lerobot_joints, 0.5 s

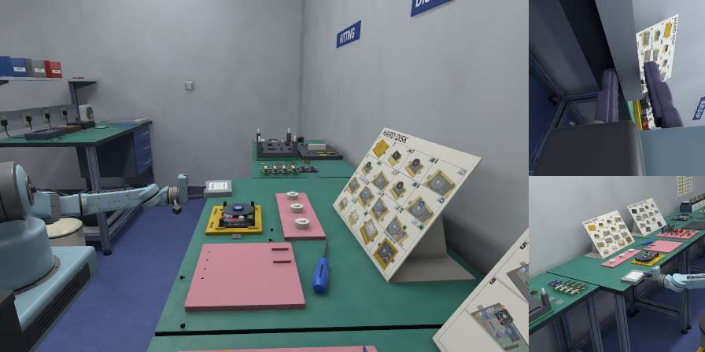R joints -31 114 -86 91 11 27 0, 598 -303 818, 8 -100 -1, 0 -1 100, 26. Torso joints 506. Base. Camera -508 -496 1219, 96 -3 -29, -3 -100 0
{"j1.pos": -30.8, "j2.pos": 113.6, "j3.pos": -86.2, "j4.pos": 91.1, "j5.pos": 10.8, "j6.pos": 27.4, "j7.pos": 0.1, "grip.pos": 36, "t1.pos": 505.5, "forward.pos": 0.0, "left.pos": 0.0, "turn_left.pos": 0.0}

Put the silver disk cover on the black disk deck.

{"j1.pos": -30.7, "j2.pos": 113.6, "j3.pos": -86.2, "j4.pos": 91.1, "j5.pos": 10.8, "j6.pos": 27.3, "j7.pos": 0.0, "grip.pos": 0, "t1.pos": 505.6, "forward.pos": 0.0, "left.pos": 0.0, "turn_left.pos": 0.0}
